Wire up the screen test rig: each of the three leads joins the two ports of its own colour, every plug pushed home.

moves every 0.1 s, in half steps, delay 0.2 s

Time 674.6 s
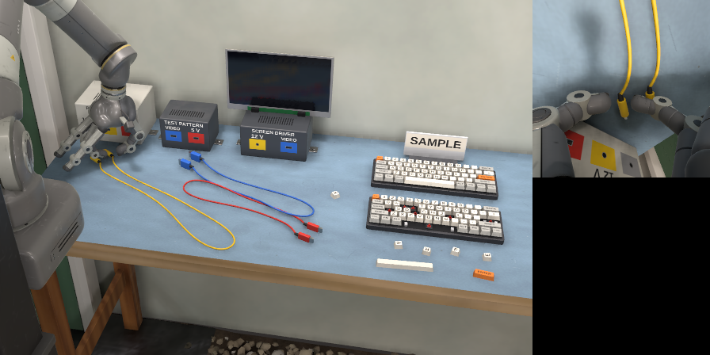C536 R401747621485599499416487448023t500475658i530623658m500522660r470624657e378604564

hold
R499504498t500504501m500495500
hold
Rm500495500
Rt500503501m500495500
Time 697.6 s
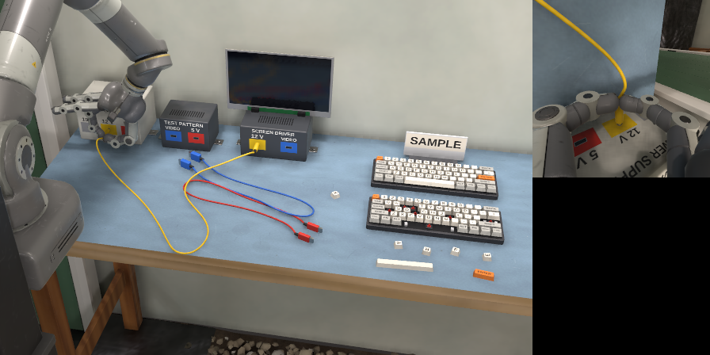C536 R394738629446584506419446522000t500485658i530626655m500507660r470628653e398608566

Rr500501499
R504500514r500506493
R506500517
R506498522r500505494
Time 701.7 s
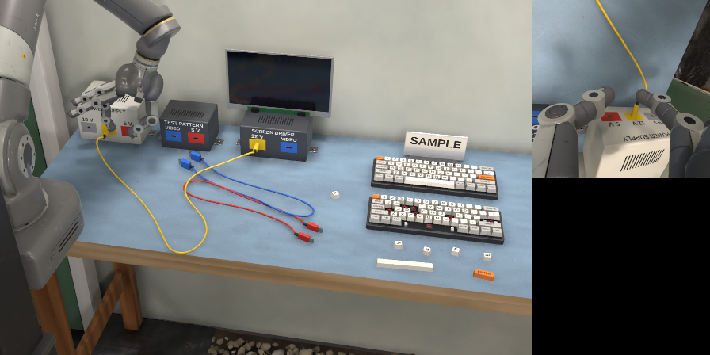C536 R414724617465593493407465492028t500479676i530626655m500530678r470627655e394597560

R554502485507470481500
R554502485508470479500
R553500486509470480500
R552500484510470482500
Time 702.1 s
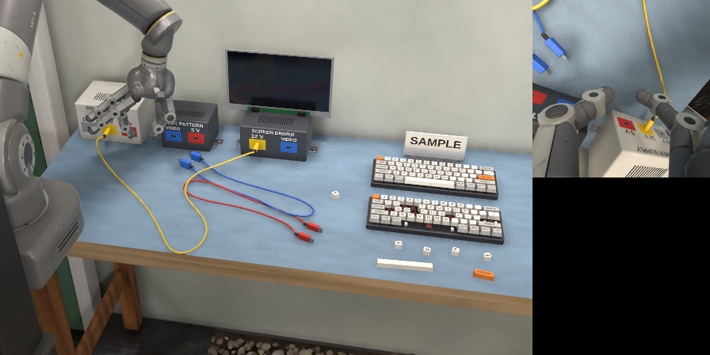C536 R426725614481598491407479469028t500479676i530626655m500530678r470627655e393595559

R556502484512470481500
R554502485513470483500
R548500487512474485500
R542502488510478486500
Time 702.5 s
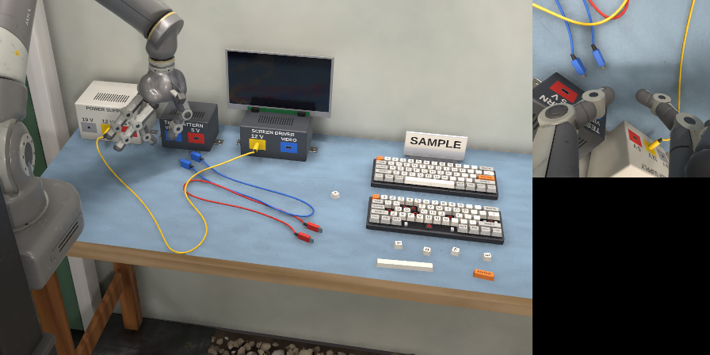C536 R438725611496600497416496446028t500479676i530626655m500530678r470627655e391592557

R524500492506486491500
hold
hold
R500502500
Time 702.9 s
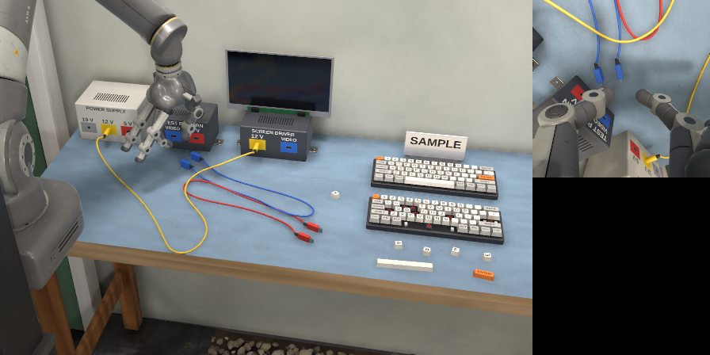C536 R446725609504600504424505435028t500479676i530626655m500530678r470627655e392589554

hold
hold
R511524498
R520550495
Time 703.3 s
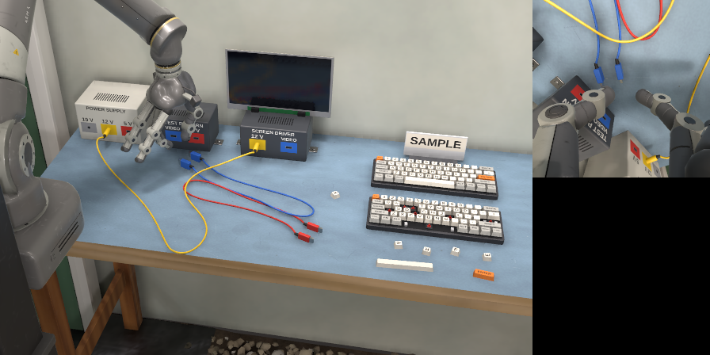C536 R446725609504600504424505435028t500479676i530626655m500530678r470627655e392590554

R521558496
R515552498
R506540499
R503526498
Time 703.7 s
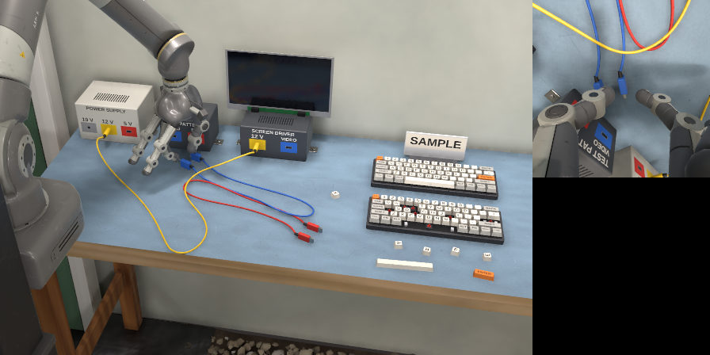C536 R450737608504600503424505435028t500479676i530626655m500530678r470627655e397597559

R502518499
R500516500
R498510501
hold
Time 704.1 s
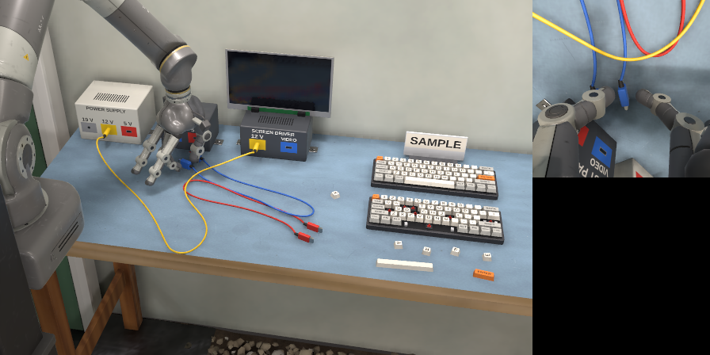C536 R450742608504600503424505435028t500479676i530626655m500530678r470627655e398600561

Rm500501501
hold
Rt500502500m500495501
Rm500492502
R500502500m500492502
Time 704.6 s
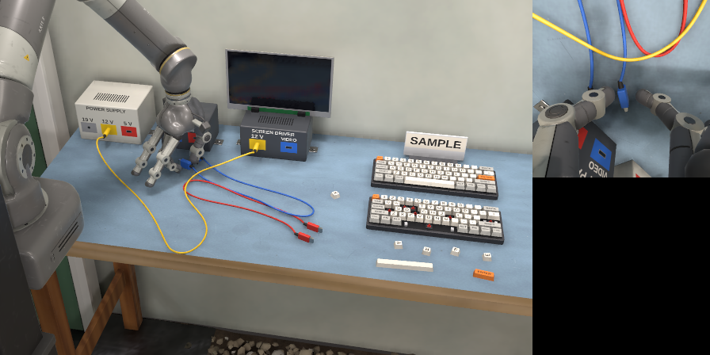C536 R450742608504600503424505435028t500479676i530626655m500530678r470627655e398600561

Rm500491502
Rm500491501
Rm500490500
hold
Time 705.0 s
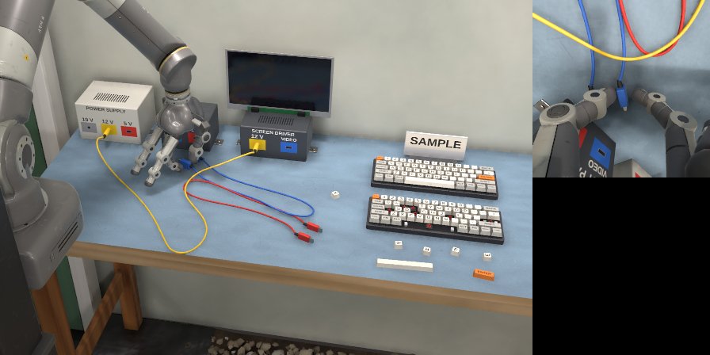C536 R450742608504600503424505435020t500481676i530626655m500524680r470627655e398600561

Rm500495500
Rm500495500
Rm500495500
hold
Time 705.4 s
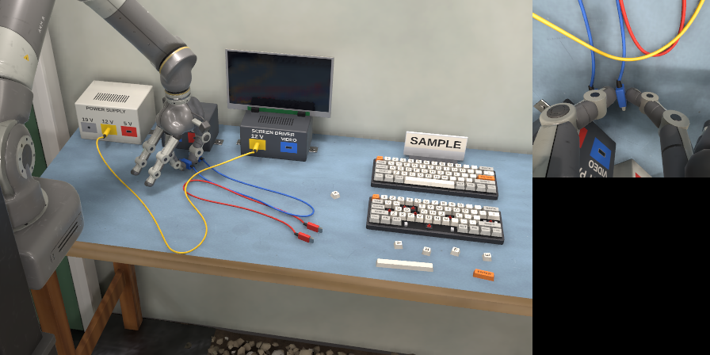C536 R450742608504600503424505435011t500481676i530626655m500516680r470627655e398600561

hold
R481500495500510500500t500501501e490492495
R460498492500520500500t500502501
R447498490500526500500t500503500m500496499
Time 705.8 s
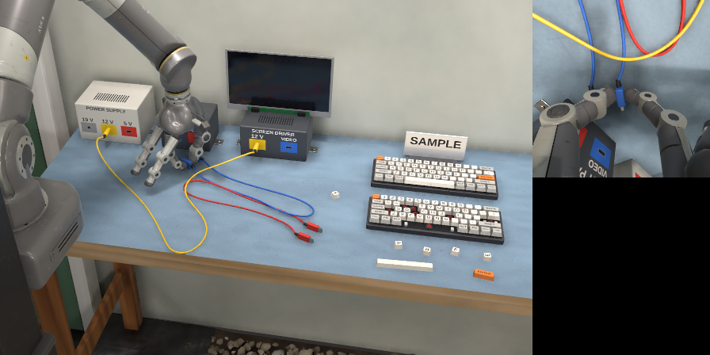C536 R450742608504600503424505435010t500481676i530626655m500514680r470627655e398600561

R447500491500530500500t500504499m500494499
R451502490500530500500t500504498m500493499
R454502491500530500500t500504497m500492499
R460504492500524500500
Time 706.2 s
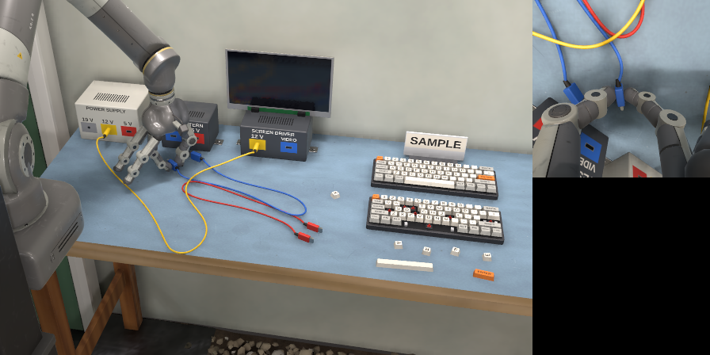C536 R438742606504600503412505454008t500481677i530626655m500512681r470627655e388597560

R470504493500516500500t500504497m500492499
R483504496498510501500
hold
hold
